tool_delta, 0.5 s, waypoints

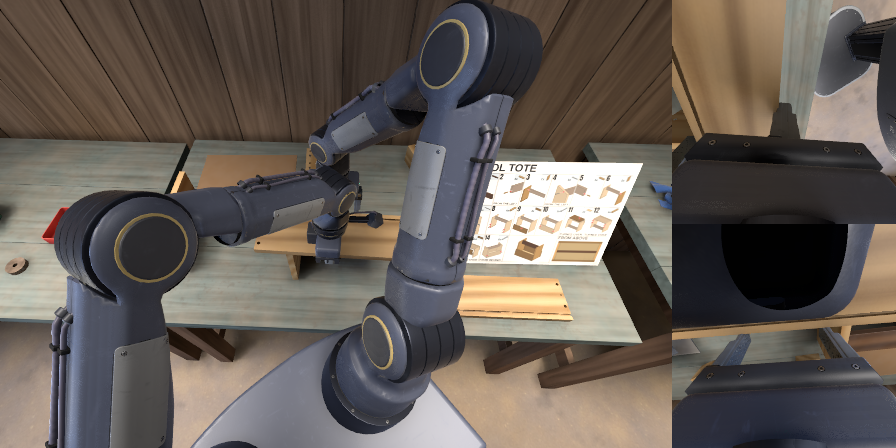R -6 631 468, 0 100 4, -100 0 7, 100. L -14 638 336, -2 100 -5, -7 -5 -100, 0. Base. Head -38 56. Camera 832, 0 83 56, 100 0 0

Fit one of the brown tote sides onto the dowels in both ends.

R505617502499505498499 L384479496505502498500 B500500500 E500500
